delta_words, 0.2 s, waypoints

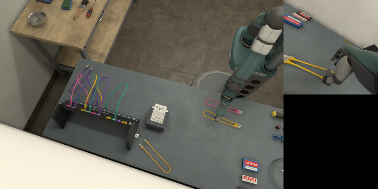R 415 1179 333, 11 99 -5, -61 3 -79, 22, tips 16 21 106, 17 73 107, 6 44 74. Base. Camera 2090, -5 93 38, 100 5 0

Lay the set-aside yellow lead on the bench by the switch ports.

R right 48 down 27 near 20 ccw 6t500500500i500500500m500500500 B500500500
